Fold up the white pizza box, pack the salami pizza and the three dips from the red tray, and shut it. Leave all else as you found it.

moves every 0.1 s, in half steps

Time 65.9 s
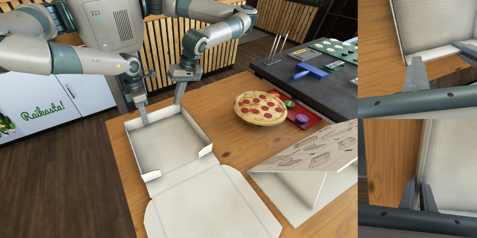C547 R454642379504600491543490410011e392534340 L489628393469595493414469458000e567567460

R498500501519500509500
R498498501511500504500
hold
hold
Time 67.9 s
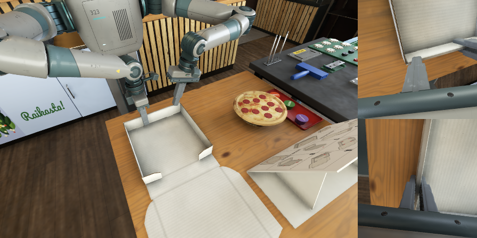C547 R454643379500600499543499410010e391537339 L488631395469595492414468460000e567569462

hold
hold
hold
R497512503505500502510 L498512501
R495500504508500503504e498498501 L498492501
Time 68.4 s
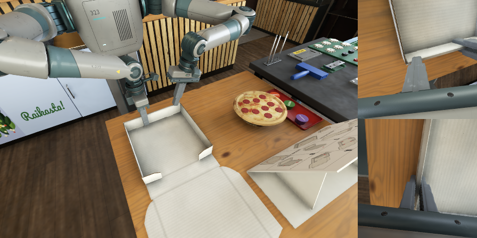C547 R454643380500600499543499410014e391537339 L488631395468595493414468459000e567569462

R497498503511500504500 L498488501
R499484503511500504500
R497488503508500503500
R497494503
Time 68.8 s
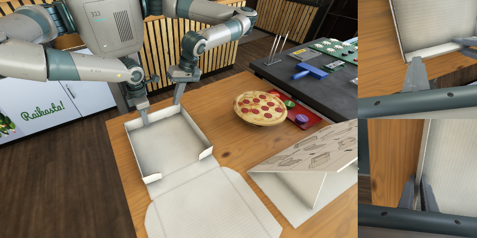C547 R454643380497600505543506410014e390537339 L488629395469595494414469459000e567569461

hold
R498500501500500500487
hold
hold
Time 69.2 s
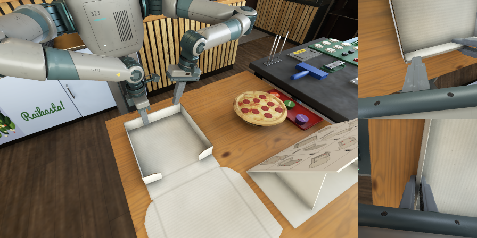C547 R454642380498600504543505410010e390536339 L488629395469595493414469459000e567568461

hold
hold
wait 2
R495504504508500503500
L498500501
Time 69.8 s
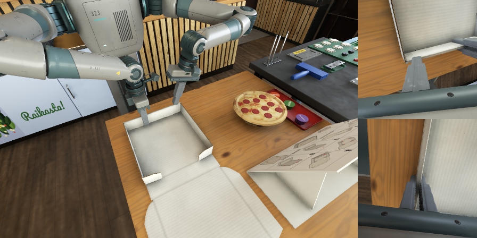C547 R454642379499600503543503410009e390536339 L488629395469595493414469459000e567568461

R495508504 L498512501e500500500
R495512504 L498526501
R495514504 L498532501
R495516504 L500534500
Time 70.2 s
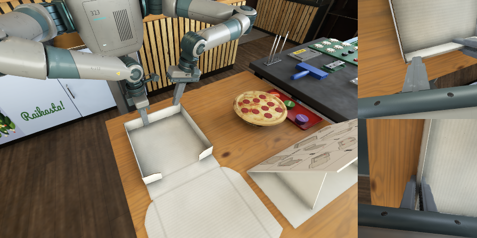C547 R454643379499600502543503410009e390536339 L488630395469595493414469459000e567568461

R495518504 L500534500
hold
hold
hold
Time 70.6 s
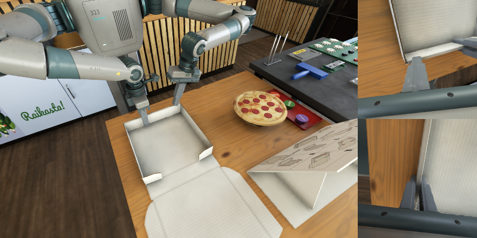C547 R454643379499600503543503410009e391537339 L488631395469595492414468459000e567569462

hold
hold
hold
hold
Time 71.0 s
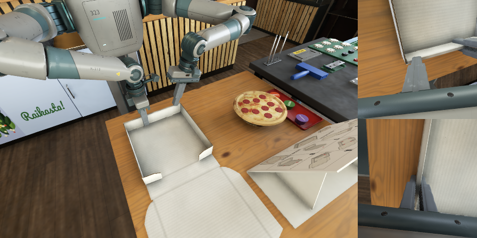C547 R454643379499600503543503410009e390537339 L488631395468595492414468459000e567569462

hold
hold
hold
hold
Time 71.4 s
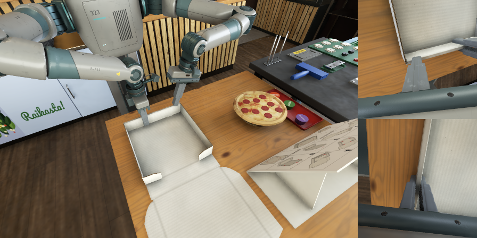C547 R454643379499600503543503410009e390537339 L488631395468595492414468459000e567569462

R495518504505500502507 L498534501
hold
hold
L498534501
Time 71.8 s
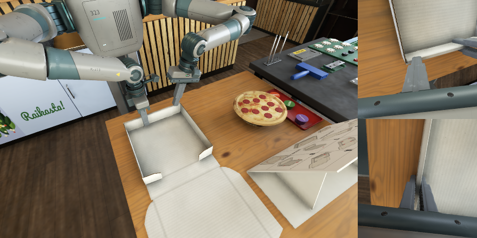C547 R454643379499600503543503410010e390537339 L488631395468595492414468459000e567569462

R495516504
hold
hold
hold
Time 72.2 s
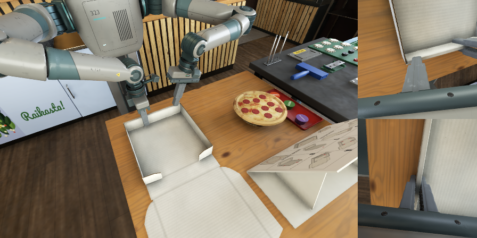C547 R454644379499600503543503410010e390537339 L488631395469595493414468459000e567569461

hold
hold
R497506503498500501512 L498534501
R496500502495500498500 L498536501
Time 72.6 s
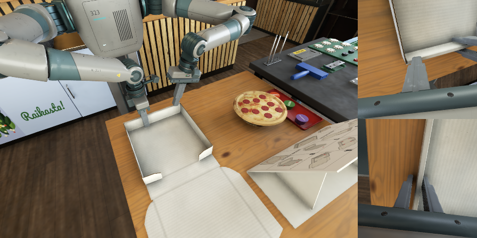C547 R454645380499600502543503410022e391538339 L488631395469595493414468459000e567569461

R500492500494500496500
hold
hold
hold
hold
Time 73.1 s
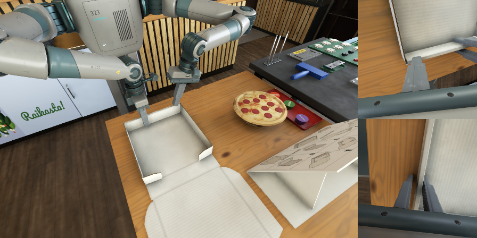C547 R454643380500600500543500410022e391536339 L488631395469595493414468459000e567569461

hold
hold
R500500496
hold
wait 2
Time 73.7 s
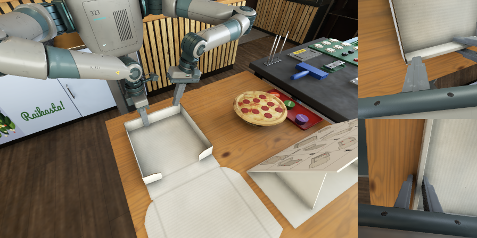C547 R454643379500600500543500410022e390536339 L488631395469595493414468459000e567569461

hold
L498508501
L497482503
L491462515
R497498503 L485448530
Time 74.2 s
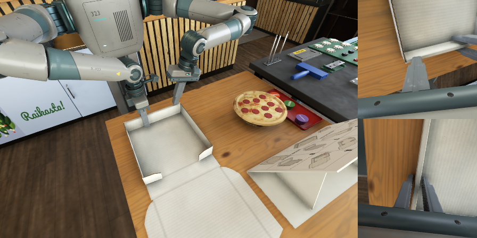C547 R454644379500600500543500410022e390536339 L488629395469595494414469459000e567568461

R492498517 L476448550
R486498528 L473462555
R481500536 L479478542
R479500542
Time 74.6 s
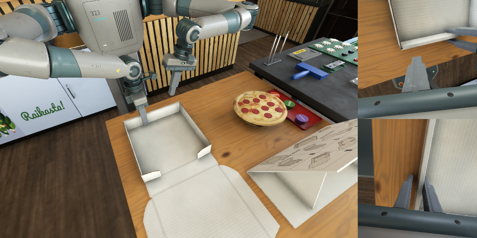C547 R452643383500600500543500410022e391536339 L484622404469595493414469459000e569564463

R479500542e516498506
R480500539500500500506e512498503
R487498525
R493496509
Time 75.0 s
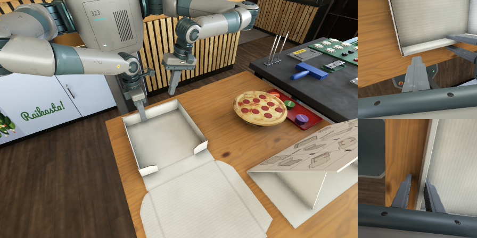C547 R450643389500600500543499410028e393536340 L484622404469595493414469459000e569564463

hold
R499498498
hold
hold
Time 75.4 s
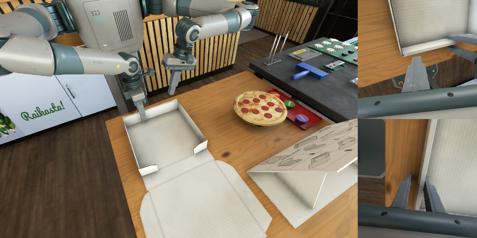C547 R450643388500600500543500410028e393535340 L484622404469595493414469459000e569564463

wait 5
R497500503
hold
R497498503
hold
hold
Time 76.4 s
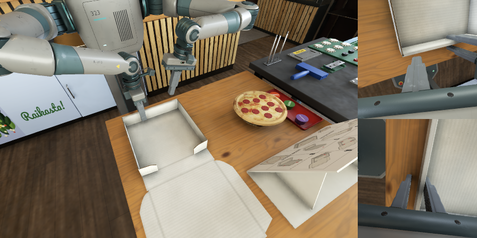C547 R450643389500600500543500410028e393535340 L484622404469595493414469459000e569564463

hold
R496466502500500500509 L529492501504484498510
R496434502500500500518 L559488501506470498520
R499408503 L585486501508458499500
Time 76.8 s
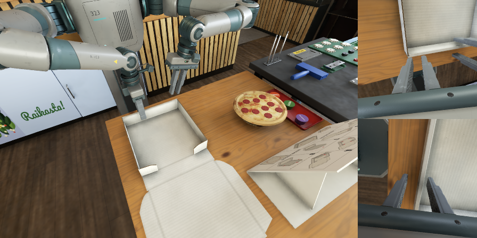C547 R450636388500600500543500410046e392532340 L490621404470595492419470450020e570563466

R503404503500500500510 L595490503510454498511e523478569
R522416499 L598494501512452497500
R545434494502500499507 L600496499512450497511
R570458490501498497500e535480516 L600496499512450497500
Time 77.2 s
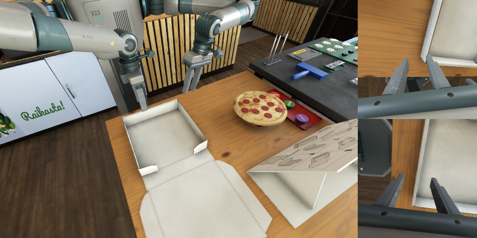C547 R454623388501600500543500410063e390523342 L506620404473596491436475428042e573560478

R586478487502498495508e548496516 L600496499510450498510
R595488488 L598496501509452496500
R599494488502500495507 L598496501509452496511
R598494486502500495500 L598496501511452495500
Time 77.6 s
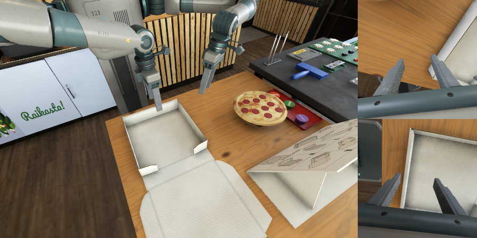C547 R468621386502600501543500410078e399522345 L522620404477597489455480413063e575558487

R598494486502500495508 L598496500512452497511
R598494486502500495500 L598494500512452497500
R599494488501500493508 L598494501512452497510
R598494486e560522524 L599494503511450495500
